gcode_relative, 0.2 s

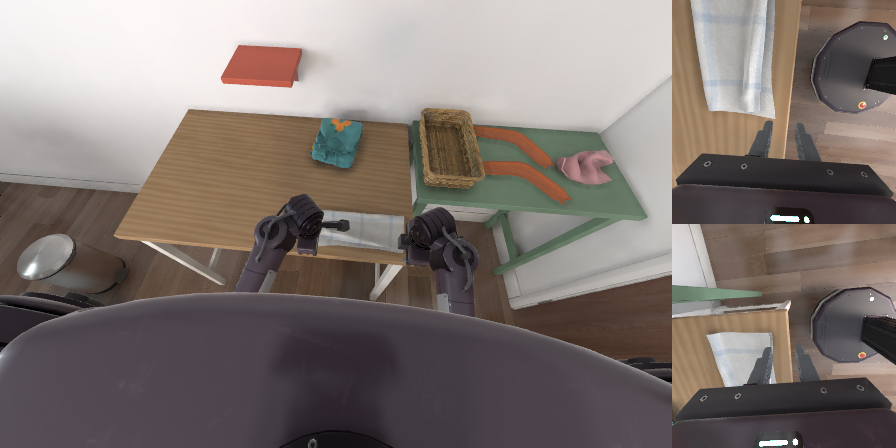R 383 -174 80, 9 0 -100, -100 0 -9, 32. L 384 101 81, 9 0 -100, -100 0 -9, 32. Base. Camera 117 6 728, 47 5 -88, 10 -99 0

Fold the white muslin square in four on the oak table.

T1 G91 G1 X0.0 Y0.0 Z0.0 A0.0 B0.0 C0.0 S34.9
T2 G91 G1 X0.0 Y-0.4 Z0.7 A0.0 B0.0 C0.0 S35.1
